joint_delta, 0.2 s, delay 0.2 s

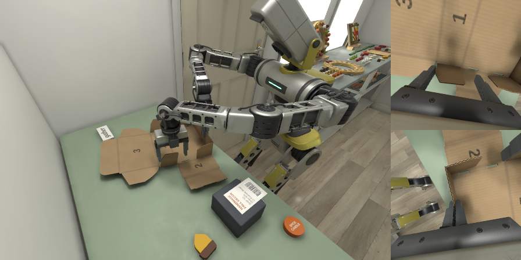R joints 101 33 -103 111 98 -65 -13, 399 -42 57, 4 26 -96, 100 -3 3, 3. L joints 94 3 -98 47 98 -87 -48, 573 34 59, 1 0 -100, -100 3 -1, 92. Torso joints 329. Base. Camera 688 545 580, -30 -73 -61, -93 37 1

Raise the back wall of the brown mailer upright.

R497497499494503499505497 L535564510658515481592497 T497 B500500500
